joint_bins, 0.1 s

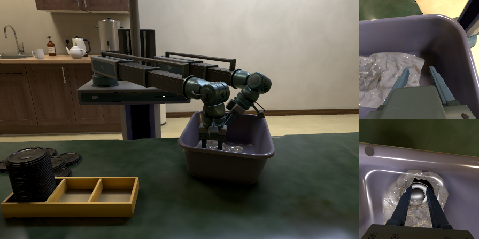R joints -34 211 201 0 -90 -128, 719 292 29, 0 1 -100, -30 -95 -1, 34. L joints 31 88 122 24 -113 -133, 540 357 68, -15 -53 -84, -96 29 -2, 49. Torso joints 528. Camera 1358 133 426, -93 8 -35, 8 100 1

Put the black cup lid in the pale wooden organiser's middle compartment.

128 128 128 128 128 128 108 127 127 127 125 131 128 157 128
